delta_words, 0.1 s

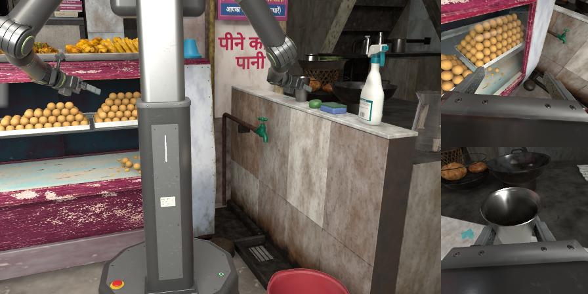R 387 238 1832, 72 35 60, 64 0 -77, 63. L -528 209 1540, 48 42 77, 86 -4 -51, 110. Camera 1107, 0 27 96, 100 0 0

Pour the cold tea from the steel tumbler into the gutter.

R left 1 up 6 near 1 close 9 L right 0 tipaway 0
